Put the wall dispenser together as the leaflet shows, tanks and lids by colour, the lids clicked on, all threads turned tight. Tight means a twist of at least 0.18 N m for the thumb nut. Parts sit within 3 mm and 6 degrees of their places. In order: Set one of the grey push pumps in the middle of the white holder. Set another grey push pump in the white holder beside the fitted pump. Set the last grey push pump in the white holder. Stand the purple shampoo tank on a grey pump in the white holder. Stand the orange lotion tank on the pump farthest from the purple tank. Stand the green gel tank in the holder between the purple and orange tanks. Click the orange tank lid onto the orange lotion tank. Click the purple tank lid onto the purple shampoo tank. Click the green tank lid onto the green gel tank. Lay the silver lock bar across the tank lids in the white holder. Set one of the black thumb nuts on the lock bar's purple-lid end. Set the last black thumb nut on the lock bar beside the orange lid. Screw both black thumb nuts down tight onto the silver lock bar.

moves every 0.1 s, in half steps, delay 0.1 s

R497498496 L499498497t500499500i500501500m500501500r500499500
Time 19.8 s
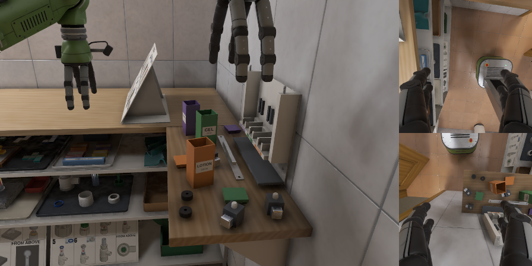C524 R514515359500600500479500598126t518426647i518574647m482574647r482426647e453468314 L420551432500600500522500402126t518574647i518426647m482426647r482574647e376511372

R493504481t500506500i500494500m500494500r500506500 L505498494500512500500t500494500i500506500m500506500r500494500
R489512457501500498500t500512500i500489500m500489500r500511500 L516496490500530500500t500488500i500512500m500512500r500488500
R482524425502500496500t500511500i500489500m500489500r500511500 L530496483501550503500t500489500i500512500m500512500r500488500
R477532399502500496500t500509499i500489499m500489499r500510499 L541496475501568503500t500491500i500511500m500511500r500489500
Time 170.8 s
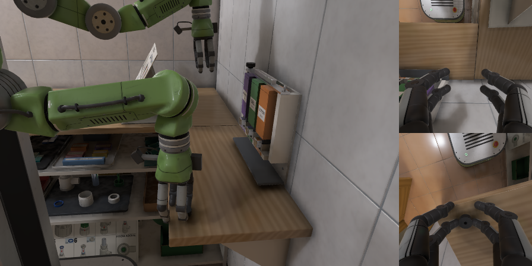C524 R489594369503600500513499599036t518472647i518524646m482518645r482481645e411533360 L504538485510600501488500599058t518537646i518463646m482463646r482538647e429504465

R504462503
R519438511498498500500i500505500
R534422521498494500500
R548408531500492500500
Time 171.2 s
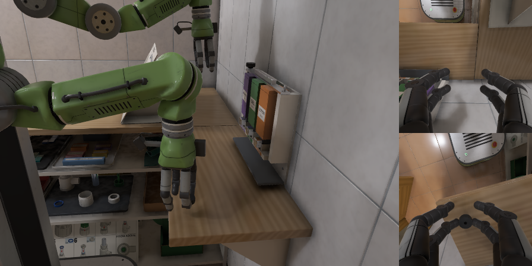C524 R493583371504600499511500599038t518472647i518526646m482518645r482481645e415532361 L503538485510600501488500599058t518537646i518463646m482463646r482538647e429504465

R556402536500490500500
R561398540500490500500
R561400540500490502500
R561398540502490502500
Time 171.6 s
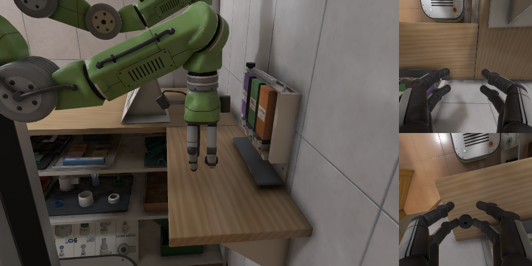C524 R506562379504600499504501600040t518472647i518528646m482518645r482481645e433525364 L504538485510600501488500599058t518537646i518463646m482463646r482538647e429504465

R561400538502490500500
R563400539500490500500
R566404537500490500500
R569408539500490498500
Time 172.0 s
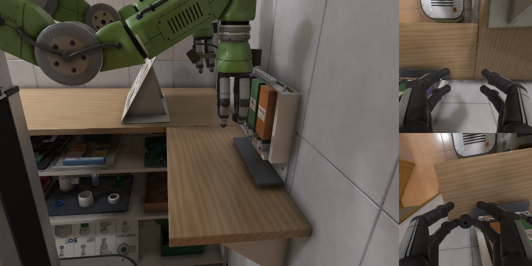C524 R518543386503600500498500600040t518472647i518528646m482518645r482481645e446513368 L504538485510600501488500599058t518537646i518463646m482463646r482538647e428504465

R575416540500490498500
R578434537500490498500
R576452532502490498500
R557474524
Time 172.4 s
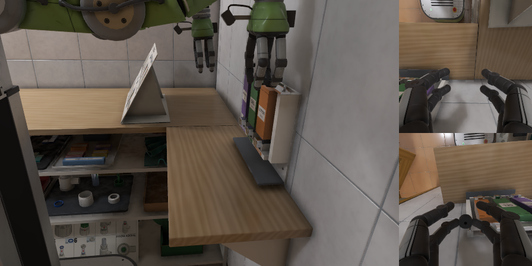C524 R535528395503600500490500600040t518472647i518528646m482518645r482481645e462496374 L504538485510600501488500599058t518537646i518463646m482463646r482538647e428504465

R537490513500496498500
R516500504
hold
R496500497
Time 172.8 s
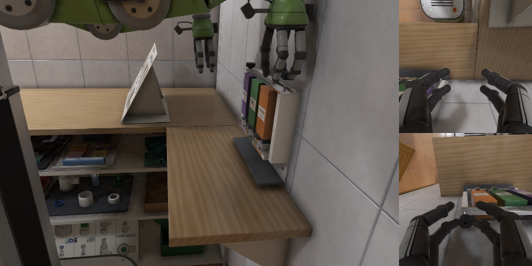C524 R542525398503600500488500599040t518472647i518528646m482518645r482481645e472492377 L504538485510600501488500599058t518537646i518463646m482463646r482538647e428504465

hold
hold
hold
hold
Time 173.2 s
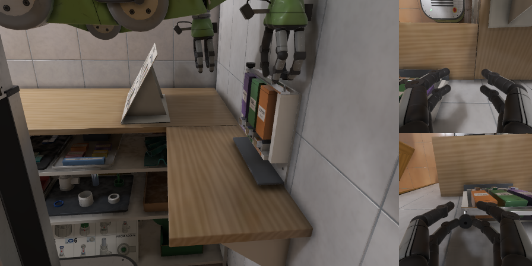C524 R542526397504600500488500599040t518472647i518528646m482518645r482481645e471493377 L504538485510600501488500599058t518537646i518463646m482463646r482538647e428504465

R498500498
hold
hold
hold
hold
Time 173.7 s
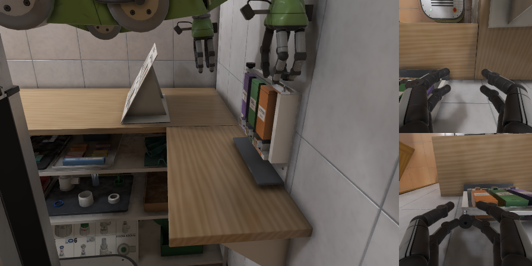C524 R542526397504600500488500599040t518472647i518528646m482518645r482481645e471493377 L504538485510600501488500599058t518537646i518463646m482463646r482538647e428504465

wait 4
R496498499
hold
R496498499
hold
hold
R496502497
R497506496
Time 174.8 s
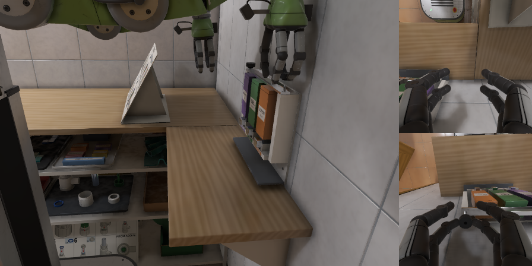C524 R542526398504600500488500599040t518472647i518528646m482518645r482481645e471493377 L504538485510600501488500599058t518537646i518463646m482463646r482538647e428504465

R497510496
R496512497e500504498
R498514500e500502500
R498514500e500504500
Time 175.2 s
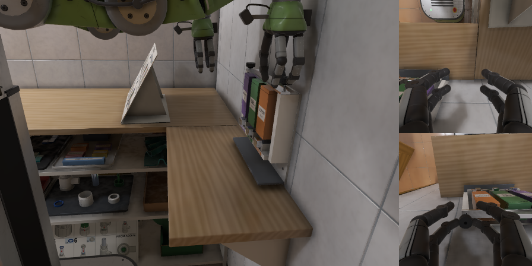C524 R542528397504600500488500599040t518472647i518528646m482518645r482481645e471494376 L504538485510600501488500599058t518537646i518463646m482463646r482538647e428504465

R496514497e500506500
R496512497e500504498
hold
R496502499
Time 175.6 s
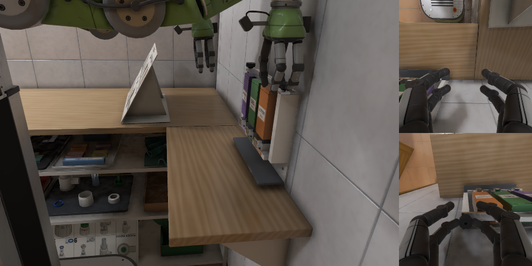C524 R542531397504600500488500599040t518472647i518528646m482519645r482481645e470495376 L504538485510600501488500599058t518537646i518463646m482463646r482538647e428504465

hold
hold
Rt500505500i500495500m500504502r500497502
hold
Rt500505500
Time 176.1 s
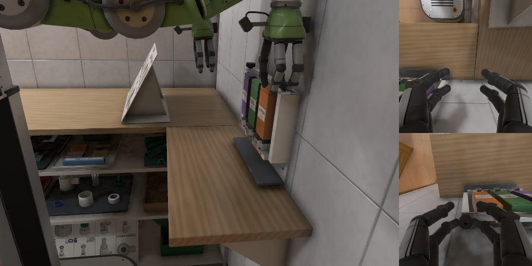C524 R542531397504600500488500599039t518473647i518527646m482519645r482481645e470495376 L504538485510600501488500599058t518537646i518463646m482463646r482538647e428504465

Rt500501500m500498500r500502500
Rt500501500i500498500m500501500r500499500
hold
Rm500501500r500499500
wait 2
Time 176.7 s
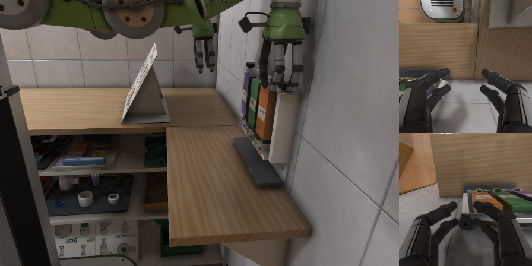C524 R542532397504600500488500599028t518478647i518522646m482522647r482478647e470495376 L504538485510600501488500599058t518537646i518463646m482463646r482538647e428504465

L514490486t500495500i500505500m500505500r500494500
L534480470t500489500i500511500m500511500r500489500
L556468455t500496500i500505500m500505500r500494499
L570460443502500500500t500489498i500517497m500517497r500483496
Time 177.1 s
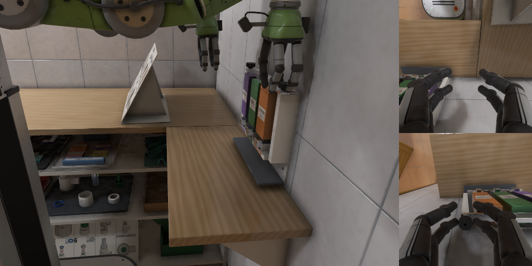C524 R542531397504600500488500599028t518478647i518522646m482522647r482478647e470495376 L509535481509600501488500599046t518530646i518469646m482469646r482532647e431502465

L579456436t500498500i500502500m500502500r500497500
L579456436500500500500t500496499i500505499m500505499r500495499
L572462443t500489497i500515496m500515496r500486496
L561470454t500499500i500502500m500502500r500498500
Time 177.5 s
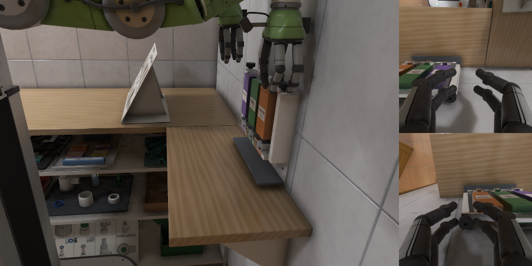C524 R542532397504600500488500599028t518478647i518522646m482522647r482478647e470495376 L526527468508600502488499599034t518525645i518476645m482476645r482524645e446493462

L543486467t500495500i500508499m500508499r500492499
L525500481t500507502i500490503m500490503r500510503
L509506491
Lt500505501
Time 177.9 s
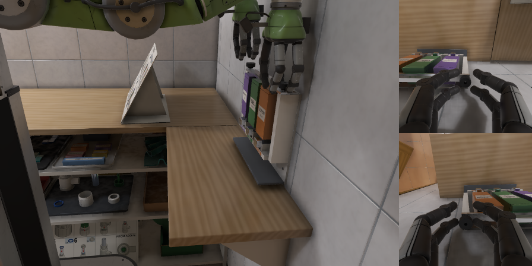C524 R542532397504600500488500599028t518478647i518522646m482522647r482478647e470495376 L534525462508600502488499599027t518523645i518480645m482480645r482520645e456488460

hold
hold
hold
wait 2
L498510502
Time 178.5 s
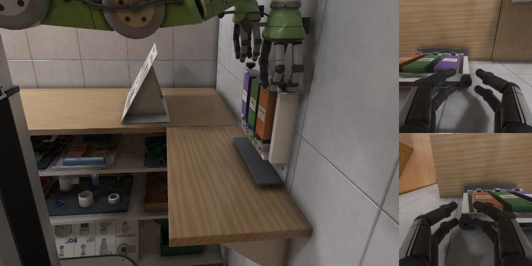C524 R542532397504600500488500599028t518478647i518522646m482522647r482478647e470495376 L534525462509600501488500599036t518526646i518474646m482474646r482526646e456489460

L497522504
L496528501
L496524499500500498500
L496514499
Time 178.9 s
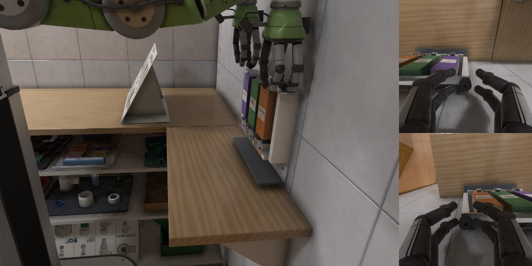C524 R542532397504600500488500599028t518478647i518522646m482522647r482478647e470495376 L534530462509600501488500599036t518526646i518474646m482474646r482526646e455492460

hold
hold
R491498495501500494500t500503500i500498500m500497500r500503500 L504498503t500498500i500502500m500502500r500498500
R485494490502500488500t500503499i500497499m500496499r500504499 L511496508498498500500t500496500i500505500m500505500r500496500
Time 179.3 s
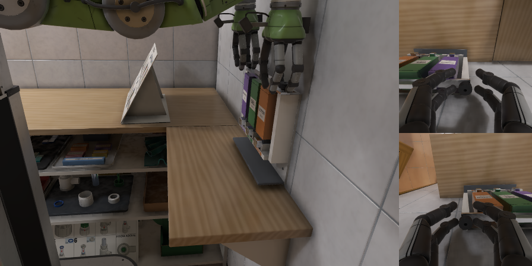C524 R542531397504600500488500599028t518478647i518522646m482522647r482478647e469496376 L534531462510600502488500599036t518526646i518474646m482474646r482526646e455493460

R484496484t500509497i500488496m500487496r500513496 L510496515
R488496480501502496500t500513495i500480493m500478492r500520492 L504498519500500500500t500496500i500505500m500505500r500496500
R504498486t500513495i500481492m500476490r500519492 L491498509t500496500i500504500m500501500r500496500
R519498494t500506497i500490496m500478491r500510495 L478498499m500502499
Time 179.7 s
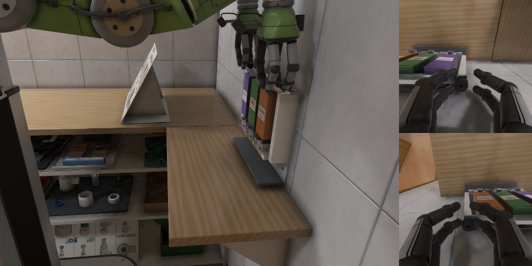C524 R539531395510600502488500599003t518489643i518508642m482523647r482490643e465499374 L536531465509600501488501599026t518521646i518479646m482474648r482522646e456492461

R527498495t500491504i500513506m500494499r500490504 L470500496t500499500i500503499m500508498
R533498496r500489505 L472500496t500494498i500511496m500519495r500490497
R528500516t500492504m500491499r500489504 L487504478t500489495i500518492m500528490r500482493
R507502537m500487498r500496502 L503502460t500488495i500518492m500528490r500482492
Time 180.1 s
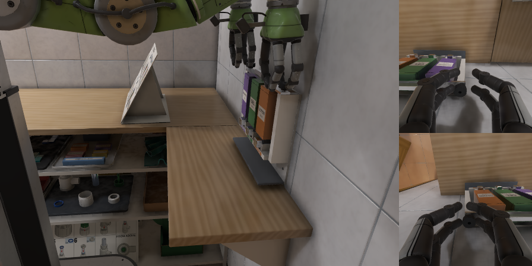C524 R543531395509600501488500599012t518485645i518513645m482527648r482484646e469498375 L531530465510599501488500599019t518518646i518484645m482473648r482518646e453493461

R486498528500500500500r500501500 L514498472t500491497i500512495m500521492r500487495
R471496506m500499500r500503499 L522494487t500508504i500486506m500496503r500502502
R466500497m500503500r500509497 L531496492i500485507m500492504r500499502
R472502496r500514496 L537498495m500492504
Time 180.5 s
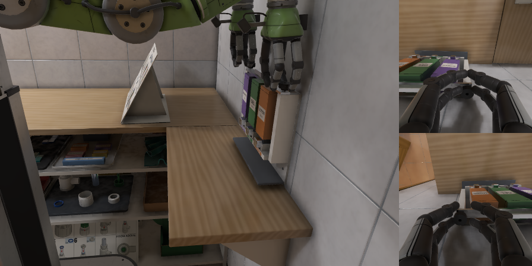C524 R542531400510600500488501599020t518482647i518518647m482515646r482471649e468498377 L532531461509600502487499599000t518510643i518495641m482487644r482521646e454492459

R489502478r500515496 L522502517m500496501r500492499
R501500462r500514496 L501500536t500501501m500500499r500489499
R510496471r500510497 L480498528m500502499r500494499
R515496490r500500501 L469496508r500499499
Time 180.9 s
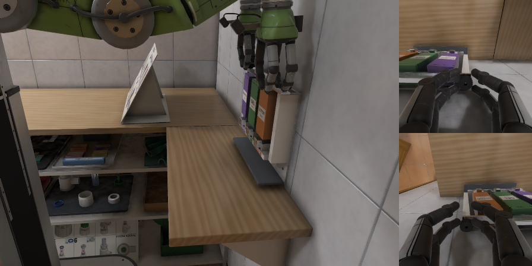C524 R540531395509600502488499599020t518482647i518518647m482525648r482486645e466499374 L537531465509600501487500599020t518518646i518482647m482479647r482518647e456492461

R523498495m500490499r500496502 L464498497r500501500
R527498497m500488498r500495502 L468500496m500512497
R516500518m500486497 L483500478m500515496r500501500
R499500538m500485496r500498500 L499500460m500515496
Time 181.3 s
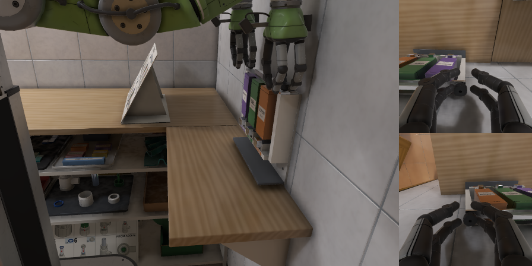C524 R544531395509600501488500599020t518482647i518518647m482527648r482484646e469498375 L532531464510599501488500599020t518518647i518482647m482472649r482518647e452493461

R484498528m500489497 L512500471m500510497
R473498507m500501500 L521498491m500500501
R468500500m500505501r500508498 L527498497m500496502r500491499
R468500500r500511498 L526500499r500489498
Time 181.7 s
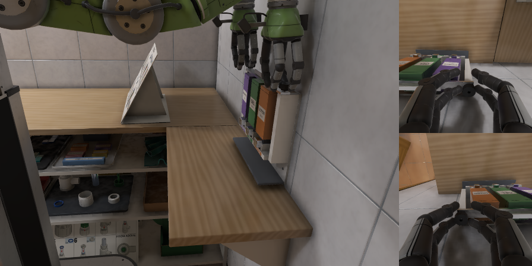C524 R542531399510600501488501599020t518482647i518518647m482512645r482473648e468498377 L534531460509600502487500599020t518518647i518482647m482486645r482527648e454492459

R480500481r500514497 L514500518r500487497
R497500461r500515497 L497500538r500487497
R512500471m500501501r500509498 L482498528m500499500
R519500490r500499500 L473498508r500501500
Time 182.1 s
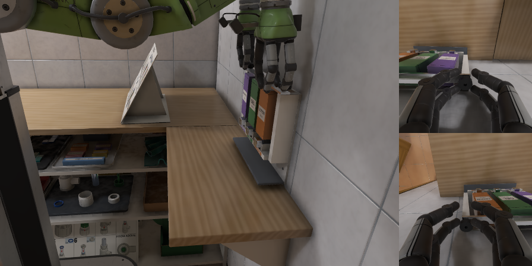C524 R539531395509600501488500599020t518482647i518518647m482521647r482484646e465499375 L537531464509600501487500599020t518518647i518482647m482481647r482516646e457491461

R527500495m500492499r500496501 L468502500m500507498r500504501
R527500497m500489498 L470502498m500512497
R516502518m500487497 L483502480m500515496
R499500538m500486497 L497500459m500516496
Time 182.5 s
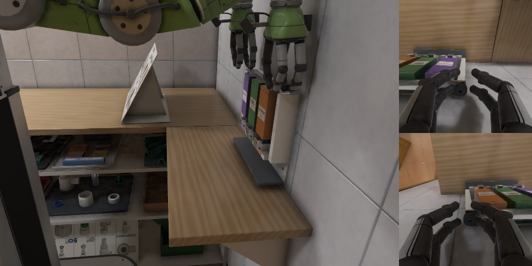C524 R544531395509600502488500599020t518482647i518518647m482526648r482483646e469498375 L532531464510599501488501599020t518518647i518482647m482472649r482517646e452493461

R484498528m500490497r500499500 L510498471m500512496
R473498507m500499500 L519498490m500501500
R466500499m500504501r500507498 L527500497m500496501r500491498
R468500500r500511497 L526498499m500494502r500489498
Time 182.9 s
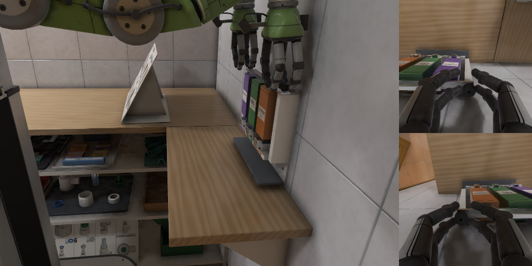C524 R542531399510600501488501599020t518482647i518518647m482514645r482473649e467499377 L534531460509600502487500599020t518518647i518482647m482487645r482527648e455491459

R481500479r500514497 L514498518r500487497
R497500461r500515496 L499498538m500498501r500486497
R510498471r500509498 L484498528r500492498
R519498490r500499500 L473498507r500501500
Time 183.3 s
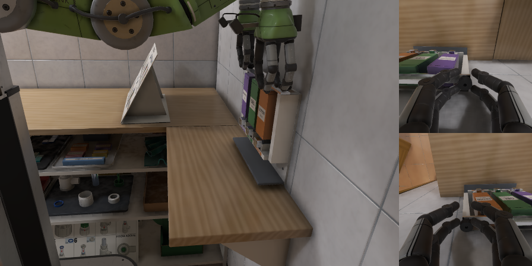C524 R539531395509600501488500599020t518482647i518518647m482521647r482484646e465500375 L537531464509600501487500599020t518518647i518482647m482481647r482516646e457491461

R529500498m500492498r500496501 L468502500m500507498r500504501
R529500498m500489498 L468502498m500511497
R514500518m500487497r500497501 L481502479m500514497r500503501
R497500538m500486497 L497502461m500515496
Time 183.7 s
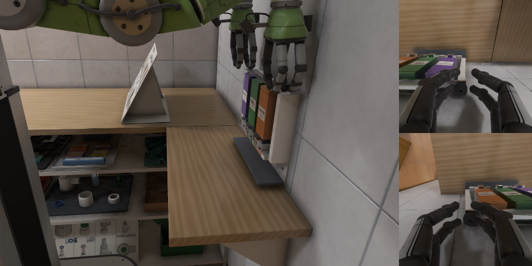C524 R545531395509600501488500599020t518482647i518518647m482525648r482483646e470498376 L531531464510600501488500599020t518518647i518482647m482474648r482517646e451492460

R484498528 L512500471m500510497
R473498507m500501500 L521498491m500501500r500497499
R468502500r500508498 L527498497m500496501r500491498e532498500
R468502500m500504501r500512498 L526500499r500488498
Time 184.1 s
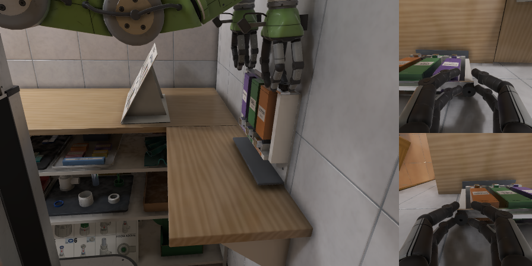C524 R542531399510600501488501599020t518482647i518518647m482514646r482473648e468498377 L534531460509600502487500599020t518518647i518482647m482487645r482527648e454491459

R480502481r500514497 L514500518r500487497
R497498461r500514497 L497500538m500498501r500486497
R512498471m500501500r500510497 L482498530r500492498
R519498490r500499500 L473498508r500501500
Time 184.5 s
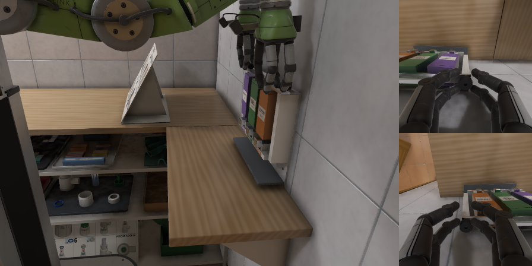C524 R539531395509600501488500599020t518482647i518518647m482520647r482484646e465500375 L537531464509600501487500599020t518518647i518482647m482481646r482516646e457491461

R527498497m500492498r500496501 L468502500m500507498r500504501
R527500497m500489498 L468502498m500512497
R516500518m500487497r500497501 L481502479m500514497
R499500538m500486497 L497502461m500515496
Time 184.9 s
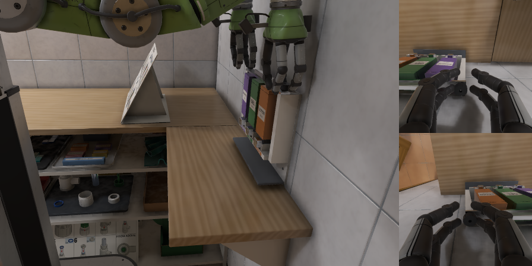C524 R544531395509600501488500599020t518482647i518518647m482527648r482483646e469498375 L532531464510599501488501599020t518518647i518482647m482473648r482517646e452493461

R482498528m500490497 L512498471m500510497r500501500
R473498507m500500501 L521498491m500501500
R467500502m500504501r500508498 L527498497m500496501r500492498
R468500500r500512497 L527498497r500489498
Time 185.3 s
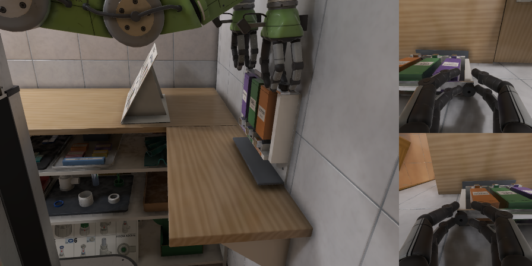C524 R542531399510600501488501599020t518482647i518518647m482513645r482473649e468499377 L533531460509600502487500599020t518518647i518482647m482487645r482527648e454492459

R481500479r500514496 L514500518m500497501r500487497
R497500461r500515496 L497500538r500486497
R512498471r500508498 L482498528r500492498
R519498490r500499501 L473498508m500501500r500501500
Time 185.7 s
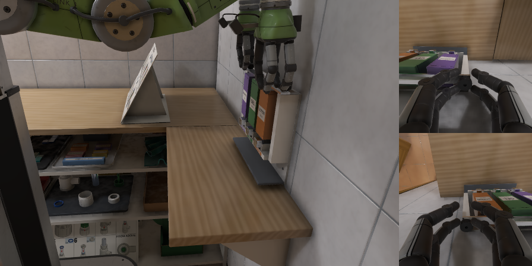C524 R539531395509600501488500599020t518482647i518518647m482521647r482484645e465500375 L537531464509600501487500599020t518518647i518482647m482481647r482516646e457491461

R527500497m500492499r500496502 L467502502m500507498r500504501
R527500497m500489498 L470502498m500512497
R516500518m500487497 L483502480m500515497r500503501
R499500538m500485497 L497500459m500516496
